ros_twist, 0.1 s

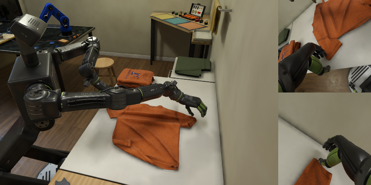R 786 -277 59, 32 -23 -92, 76 -52 39, 40, tips 15 19 124, 21 74 125, 4 74 125, -13 75 122, -28 76 110. L 329 5 57, -14 4 -99, -94 30 15, 39, tips 15 -20 124, 21 -74 125, 4 -75 125, -13 -75 122, -28 -77 110. Base. Camera 219 -983 776, 26 79 -56, 94 -33 -2

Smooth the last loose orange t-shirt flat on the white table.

right_twist: {linear: {x: -0.036, y: 0.008, z: 0.086}, angular: {x: 0.16, y: 0.24, z: -0.01}}
right_gripper: {position: 0.041}
right_thumb: {thumb_x: 0.000, thumb_y: 0.000, thumb_z: 0.000}
right_index: {index_x: 0.000, index_y: 0.000, index_z: 0.000}
right_middle: {middle_x: 0.000, middle_y: 0.000, middle_z: 0.000}
right_ring: {ring_x: 0.000, ring_y: 0.000, ring_z: 0.000}
right_little: {little_x: 0.000, little_y: 0.000, little_z: 0.000}
left_twist: {linear: {x: 0.016, y: 0.007, z: 0.087}, angular: {x: 0.00, y: 0.00, z: 0.00}}
left_gripper: {position: 0.040}
left_thumb: {thumb_x: 0.000, thumb_y: 0.000, thumb_z: 0.000}
left_index: {index_x: 0.000, index_y: 0.000, index_z: 0.000}
left_middle: {middle_x: 0.000, middle_y: 0.000, middle_z: 0.000}
left_ring: {ring_x: 0.000, ring_y: 0.000, ring_z: 0.000}
left_little: {little_x: 0.000, little_y: 0.000, little_z: 0.000}
cmd_vel: {linear: {x: 0.000, y: 0.000}, angular: {z: 0.00}}
